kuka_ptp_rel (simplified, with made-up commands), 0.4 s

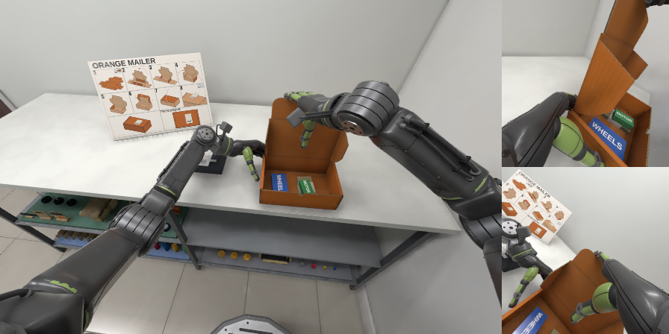R joints 70 32 -55 113 40 -80 47, 548 -63 1026, 30 12 -94, 89 31 33, 96, tips 15 5 124, 27 145 95, 5 153 102, -18 145 97, -38 123 85. L joints 47 12 -26 61 82 -71 0, 572 11 857, -41 -70 -59, -86 50 0, 96, tips 15 13 122, 21 -107 123, 3 -108 125, -13 -108 121, -28 -105 101. Torso joints 367. Base. Head 7 46. Camera 104 9 1337, 69 8 -72, 12 -99 0

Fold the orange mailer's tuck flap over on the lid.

R: PTP_REL {A1 -0.14, A2 0.08, A3 0.00, A4 -0.13, A5 -0.02, A6 0.22, A7 -0.12}
R: SET_index({index_x -1.3, index_y -2.6, index_z 4.3})
L: PTP_REL {A1 0.08, A2 -0.06, A3 0.00, A4 -0.22, A5 0.01, A6 0.00, A7 -0.10}
